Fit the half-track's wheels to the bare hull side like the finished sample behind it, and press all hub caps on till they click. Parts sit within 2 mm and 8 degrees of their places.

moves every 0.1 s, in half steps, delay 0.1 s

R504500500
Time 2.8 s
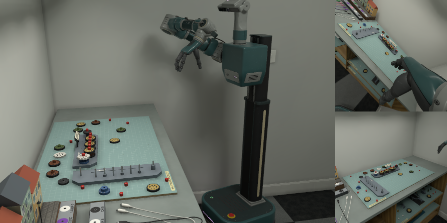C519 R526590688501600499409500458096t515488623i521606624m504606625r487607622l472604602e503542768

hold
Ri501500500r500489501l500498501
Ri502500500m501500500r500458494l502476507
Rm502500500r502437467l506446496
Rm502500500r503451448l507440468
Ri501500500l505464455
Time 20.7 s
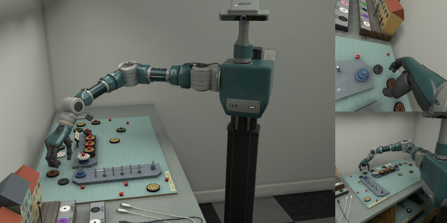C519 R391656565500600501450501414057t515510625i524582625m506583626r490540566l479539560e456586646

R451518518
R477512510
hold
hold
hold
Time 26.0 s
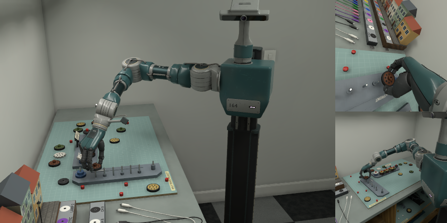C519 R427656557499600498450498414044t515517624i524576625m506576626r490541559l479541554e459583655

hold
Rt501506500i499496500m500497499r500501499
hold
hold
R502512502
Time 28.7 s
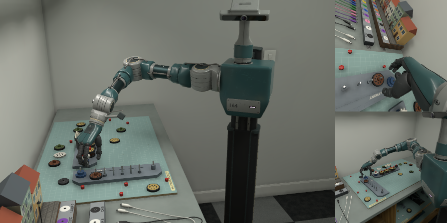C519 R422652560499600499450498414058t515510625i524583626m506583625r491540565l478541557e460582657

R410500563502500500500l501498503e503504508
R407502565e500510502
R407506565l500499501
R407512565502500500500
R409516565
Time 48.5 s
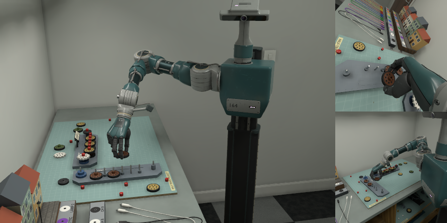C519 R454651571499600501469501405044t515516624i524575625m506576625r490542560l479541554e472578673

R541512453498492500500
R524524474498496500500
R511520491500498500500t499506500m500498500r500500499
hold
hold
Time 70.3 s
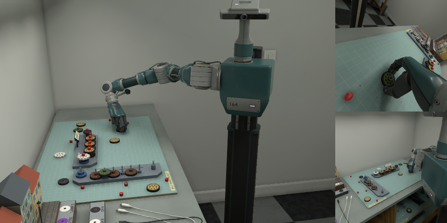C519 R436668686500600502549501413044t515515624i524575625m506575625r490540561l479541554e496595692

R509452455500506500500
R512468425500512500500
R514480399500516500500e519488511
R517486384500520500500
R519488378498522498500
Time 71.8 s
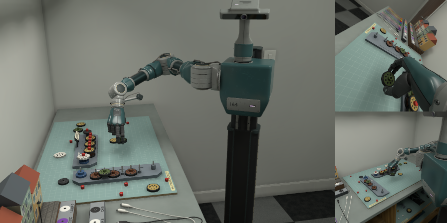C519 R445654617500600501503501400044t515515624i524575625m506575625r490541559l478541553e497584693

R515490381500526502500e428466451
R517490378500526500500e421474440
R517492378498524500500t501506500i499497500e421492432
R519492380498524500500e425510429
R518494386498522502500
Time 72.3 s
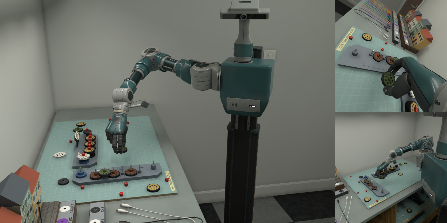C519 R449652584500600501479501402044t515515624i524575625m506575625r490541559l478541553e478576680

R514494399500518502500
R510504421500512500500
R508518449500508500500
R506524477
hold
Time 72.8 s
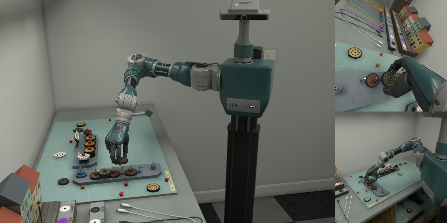C519 R452653562500600501466501406044t515515625i523575625m506575625r490541559l478541553e464581663

hold
R502498502
hold
R502500500
R502502500
R502504500
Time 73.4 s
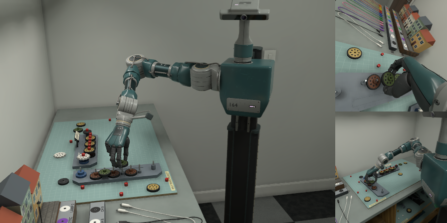C519 R452655561499600501466500406044t515515625i523575625m506575625r490541559l478541553e463581662

R502508500
R502512500
R502510502
hold
hold
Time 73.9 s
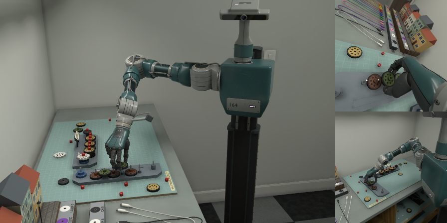C519 R452657561499600501466501406044t515515625i523575625m506575625r490541559l478541553e463581661

hold
R504508500
R504516500
R504522500
R502522502
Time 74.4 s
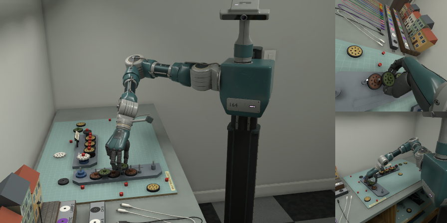C519 R452659561499600501466500406044t516515625i523575625m506575625r490541559l478541553e462582661

R502518500
R502510500
Rt499506499
hold
hold
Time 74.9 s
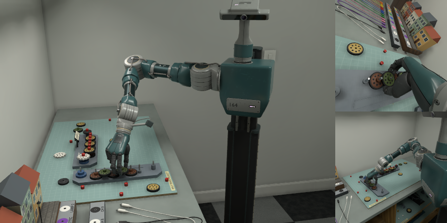C519 R452663561499600501466501406044t515515625i523575625m506575625r490541559l478541553e462582659

R502502500t500503500i500498500m500499500
Rt501500500i500500501m500499500
Rt500499500i500501500m500501500
R502498502t500499500i500502500m500502500
R504496502t500498500i500503499m500503500
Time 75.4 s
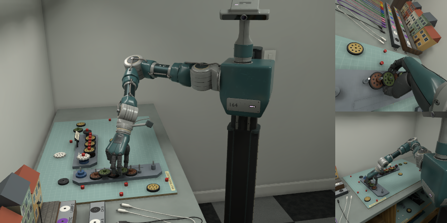C519 R452663561499600501466501406046t515514624i524575626m506575625r490541559l478541553e462582659

R504490500t500497500i500503500m500503500
R504470500t500497500i500506500m500506500r500500502l500500502
R502448502l501498503
R495442514500502500500
R484454533500506500500r500500502l500499504e525494540
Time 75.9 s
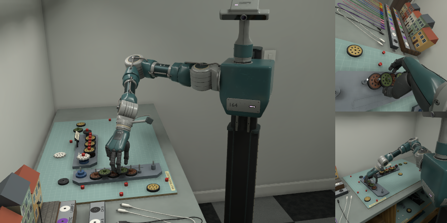C519 R452658561499600501466500406056t515511624i524582626m506582625r490541560l478540555e463581661

R468470561500510500500e541494559
R456482583498514500500r500500502l500500502e551488564
R447492600500518500500r500500502
R443492600500522500500r500500502l501500501
R443494600500524500500r500500502
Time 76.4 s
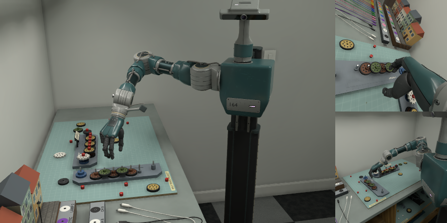C519 R443650576499600500457500410057t515510624i524583626m506583625r490541563l478539559e473578675

R443494600500524500500
R443494600500526500500r500499501e551490542
R445494598502526500500r500499501e545496535
R445494598502528500500
R443494599500528500500
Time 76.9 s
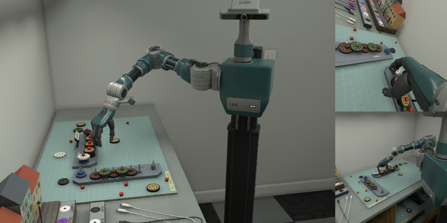C519 R429649602500600501439500421057t515510624i524583626m506583625r490540566l479539560e486574686

R443494599500528502500
R443494599500528502500
R445494598502528500500e519506513
R445494598502528500500e513512509
R443494599500528500500
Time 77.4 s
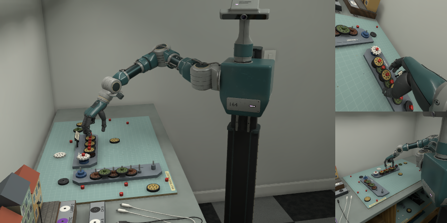C519 R414647627499600501421500438057t515510624i524583626m506583625r490540566l479539560e494573691

R443496599500528500500
R443498599500528500500
R445502596502528502500
R445508594502526502500
R445518594502524500500
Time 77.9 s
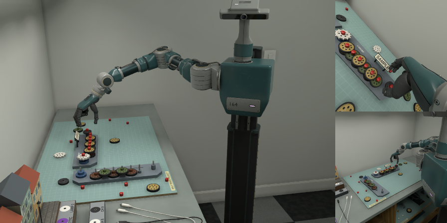C519 R400646652500600501409500459057t515510624i524583626m506583625r490540566l479539560e495576692

R445526594502522500500
R445532592502520500500
R446532588502518502500
R450530582500516502500
R463528565502514502500
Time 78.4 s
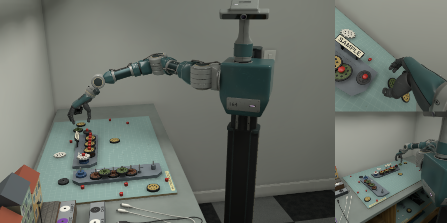C519 R386653676500600501403501477057t515510624i524583626m506583625r490540566l479539560e489584689

R473524546
R488514521502504502500
R496504506
hold
hold
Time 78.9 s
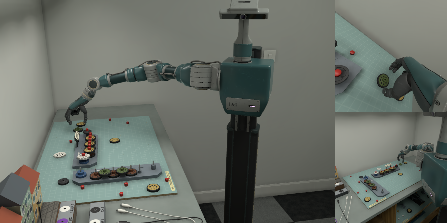C519 R379658687500600501401500483057t515510624i524583626m506583625r490540566l479539560e483591684

hold
hold
hold
R504500494
hold
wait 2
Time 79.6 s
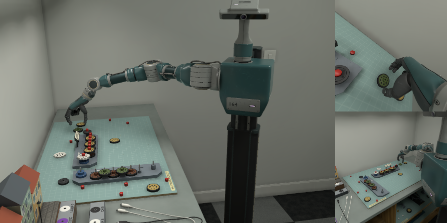C519 R379658687500600502401500483057t515510624i524583626m506583625r490540566l479539560e483591684

R500516496
R498534496
R498544496
R502538496
R504528498
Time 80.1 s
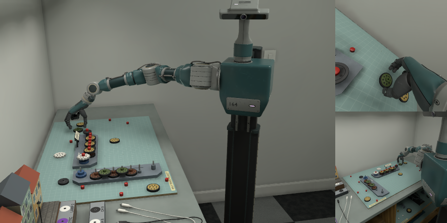C519 R379665687500600502401500483057t515510624i524583626m506583625r490540566l479539560e482595683

R504516498
R504506498
Rt500501500
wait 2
Rt500506500i500495500m500495500
Rt500510500i500490500
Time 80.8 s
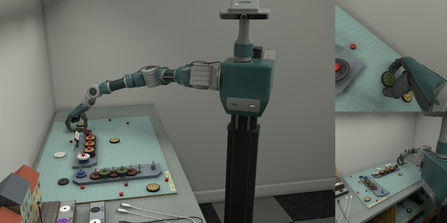C519 R379668687500600502401500483057t515511624i524583626m506583625r490540566l479539560e481597682

Rt500505500m500495500
Rt500504500m500495500
Rt500499500i500499500m500495500
Rt500503500i500498500m501500500l500500499
Rt500506499i500497499m500500499r500500497l500500498
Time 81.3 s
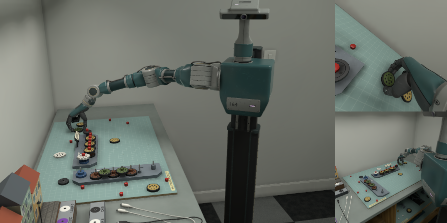C519 R379668687500600502401500483045t515515625i524575626m506575625r490540566l479539560e481597682

Rl501500497
Rt500507499i500496499m500498499r500500497
Rm500498500r500500497l501500497
hold
R502500496500500500500
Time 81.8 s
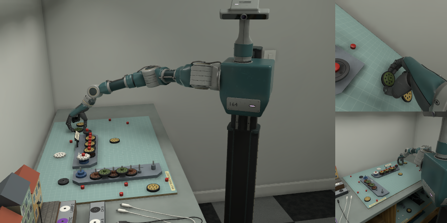C519 R379668687500600502401500483044t515516624i524575625m506575625r490540562l479539556e481597682

Rt501506500i499496500r499501498l500501499
hold
R504496496
R504476496r500501499l500501499
R507450491
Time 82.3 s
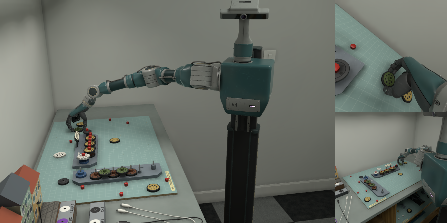C519 R379668687500600501401500483044t515516625i524575626m506575625r490541560l479540554e481597682

R522436474500494500500
R539440453500488500500
R551446432500482500500
R560452419500478500500
R566462411500474498500
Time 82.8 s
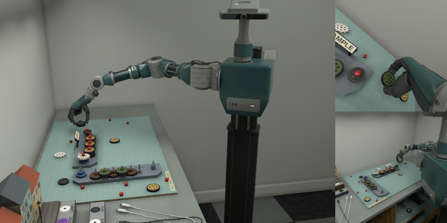C519 R386654677500600502403500474044t515516625i524575626m506575625r490541559l479541553e488587688

R567474409500472498500
R567486407500468498500
R569494405498466500500
R569498405498464500500
R569500405500462500500
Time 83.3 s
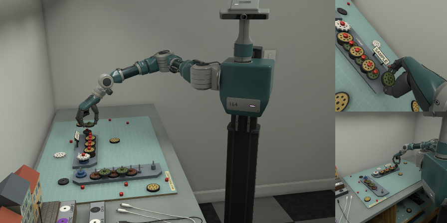C519 R403649655499600502413500450044t515516625i524575626m506575625r490541559l479541553e497581694

R569500405500462498500
R569500405500462498500
R567500407498462498500
R567500409500460500500
R565502409500460500500
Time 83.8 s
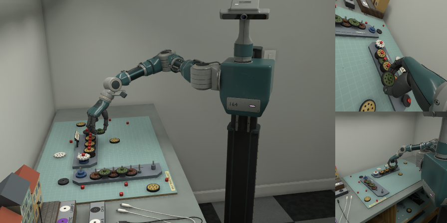C519 R419650632500600502434501425044t515516625i524575626m506575625r490541559l479541553e500580695

R565502409500460500500
R565502409498462498500
R567500409498462498500
R569500407500462500500
R569500405500460500500
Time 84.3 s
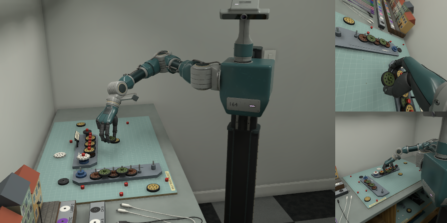C519 R436650610499600501463501407044t515516625i524575626m506575625r490541559l479541553e495581692

R569502405500462500500
R569502407500464500500e447508464
R569502407500466500500e443512456
R569500407500468498500e440510452
R569500407500468498500e435506441
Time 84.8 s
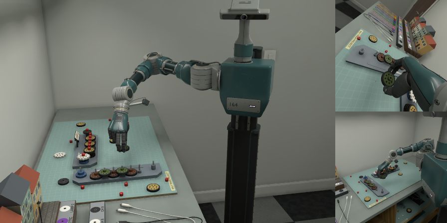C519 R452651586499600502494502400044t515516625i524575626m506575625r490541559l479541553e483582684

R569502409498472500500e437506435
R564502415498476500500e443508438
R555502430498482500500
R537514453500488500500
R522524474500494500500
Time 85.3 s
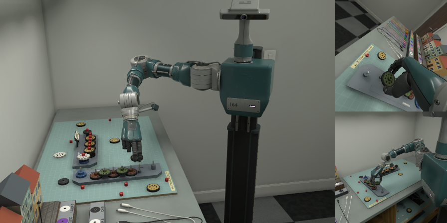C519 R467652566499600501515501401044t515516625i524575626m506575625r490541559l479541553e468583669

R511520489
hold
hold
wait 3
R502500502
hold
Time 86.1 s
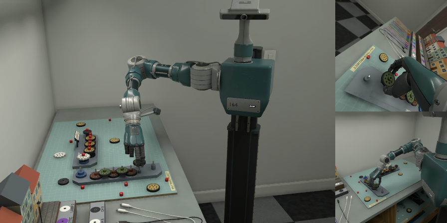C519 R469655564500600501516501401044t515516625i524575626m506575625r490541559l479541553e465583665

R502500502
R502498502
hold
hold
R504502500
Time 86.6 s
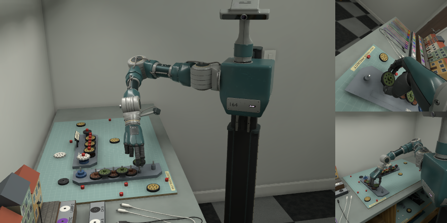C519 R469655564500600501516501401044t515516625i524575626m506575625r490541559l479541553e465583665

R502504500
R502508500
R502512500
hold
hold
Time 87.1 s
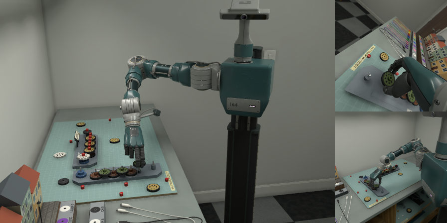C519 R469657564500600501516501401044t515516625i524575626m506575625r490541559l479541553e465583665

hold
R504508500
R504518500
R504524502
R502524502
R502518500
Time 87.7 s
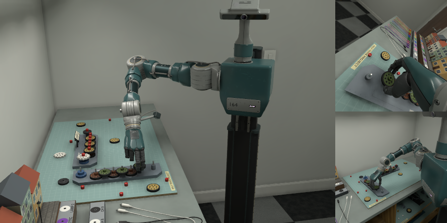C519 R469660564500600501516501401044t515516625i524575626m506575625r490541559l479541553e464583664

R502512500
hold
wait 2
R504500500t500503500i500498500m500499500
Rt500501500i500499500m500499500
Rt500499500i500501500m500501500
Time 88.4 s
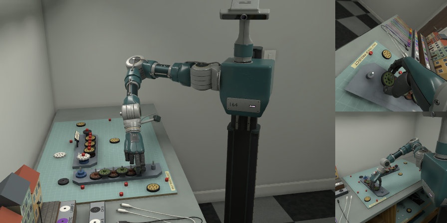C519 R469663564500600501516501401045t515515625i524575626m506575625r490541559l479541553e463583662

Rt500498500i500502500m500502500
R502498502t500498500i500503500m500503500
R502492502t500497500i500503500m500503500
R504468500t500496500i500506500m500505500r500500502l500500502
R506446498t500498500l500499504
R511442487m500503500
R520456472r500500502l501499503
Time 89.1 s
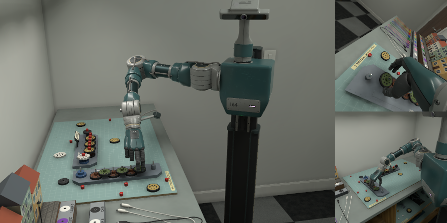C519 R469658564500600501516501401056t515511625i524582626m506581625r490541561l478540555e465583664

R534478445l501499502
R546498422r500500502l500500502
R553518410r500500502
R552530414r500500502l500500501
R543534433r500500502
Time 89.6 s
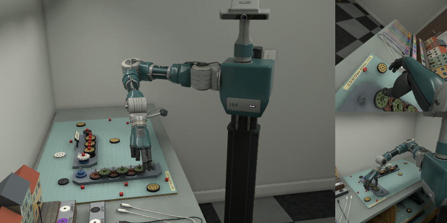C519 R477653550500600501516501401057t515511625i524583626m506582625r490541564l478539559e457584651

R533530453
R518518477r500499501
Rr500499501
hold
hold
